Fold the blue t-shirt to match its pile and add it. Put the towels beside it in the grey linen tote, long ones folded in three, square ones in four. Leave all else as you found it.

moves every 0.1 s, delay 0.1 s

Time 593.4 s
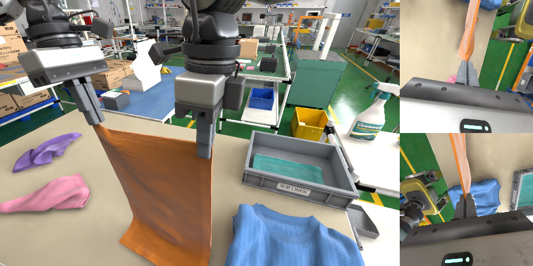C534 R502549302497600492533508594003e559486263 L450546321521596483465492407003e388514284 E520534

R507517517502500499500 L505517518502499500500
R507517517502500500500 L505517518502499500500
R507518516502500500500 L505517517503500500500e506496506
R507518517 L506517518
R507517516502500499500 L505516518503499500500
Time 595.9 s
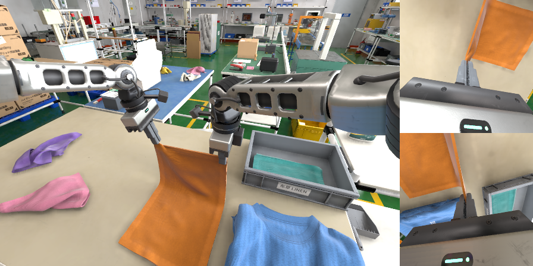C535 R516592343505599514533486593003e554519279 L465589362528596504470513405003e407521304 E520534

hold
hold
hold
hold
L499500501
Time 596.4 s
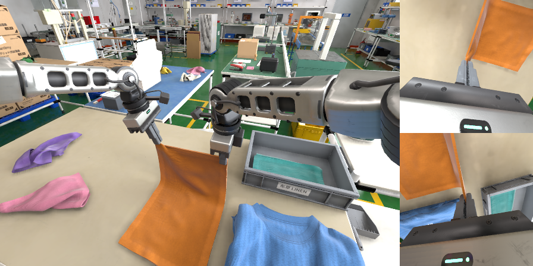C535 R516592343505599514533485593003e554519279 L465589363529596505471514405003e407521304 E520534

hold
hold
hold
hold
hold
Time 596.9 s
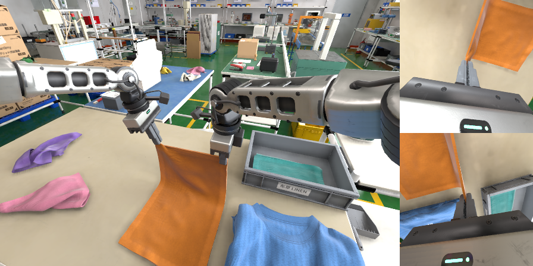C534 R516592344505599514533485593003e554519279 L465589363529596505471514405003e407521304 E520534

hold
hold
hold
hold
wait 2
Le497507499
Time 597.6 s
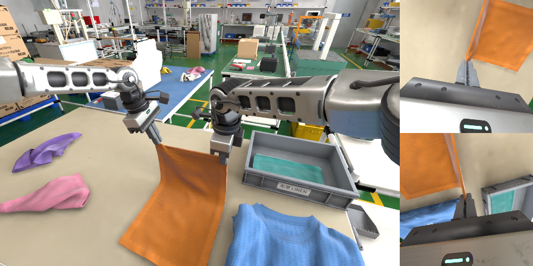C534 R516592344505599514533485593003e554519279 L465589363529596505471514405003e407521304 E520534

Le495515499
Le495518499
Le496518499
Le496521499
Le497520500
